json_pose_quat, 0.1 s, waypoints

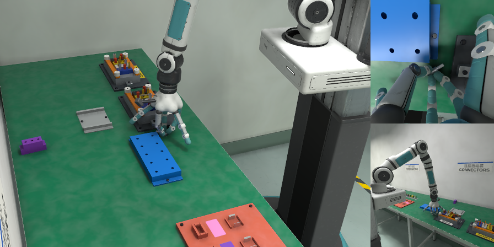R 495 -60 17, 8 7 -99, -71 -70 -10, 7, tips 0 -12 147, 111 -36 130, 7 9 146, -7 9 147, -112 -36 130. Base. Camera 797 1233 884, -23 -81 -53, -97 26 3
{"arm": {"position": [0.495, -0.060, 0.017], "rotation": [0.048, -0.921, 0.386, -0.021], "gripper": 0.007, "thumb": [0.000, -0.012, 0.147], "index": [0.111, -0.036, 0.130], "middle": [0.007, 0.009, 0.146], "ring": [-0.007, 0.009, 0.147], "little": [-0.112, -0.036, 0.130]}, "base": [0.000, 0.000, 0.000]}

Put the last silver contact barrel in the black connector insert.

{"arm": {"position": [0.495, -0.059, 0.016], "rotation": [0.048, -0.918, 0.393, -0.021], "gripper": 0.000, "thumb": [0.000, -0.007, 0.144], "index": [0.105, -0.034, 0.135], "middle": [0.004, 0.006, 0.144], "ring": [-0.003, 0.005, 0.144], "little": [-0.106, -0.034, 0.135]}}
